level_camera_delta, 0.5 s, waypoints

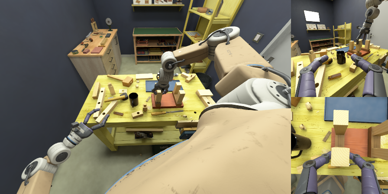R 102 517 500, -1 94 34, 100 0 3, 31, tips 0 -23 145, 0 25 146. L -247 474 299, 53 0 85, 85 0 -53, 60, tips 0 39 146, 0 -38 147. Base. Head -40 48. Camera 1574, 0 74 67, 100 0 0

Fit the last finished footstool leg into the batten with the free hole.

R500503500500500500485t500525488i500461481 L500500500500500500501t500500500i500500500 B500500500
